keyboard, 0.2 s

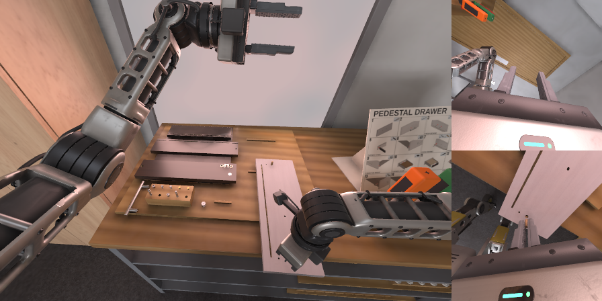R 161 469 151, 1 100 4, 76 -3 65, 6. L 111 44 360, 98 3 -18, 9 -94 33, 44. Base. Camera 541, 0 66 75, 100 0 0

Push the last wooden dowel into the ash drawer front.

R> x6 L> d29 f6 w17 i4 q3 j6
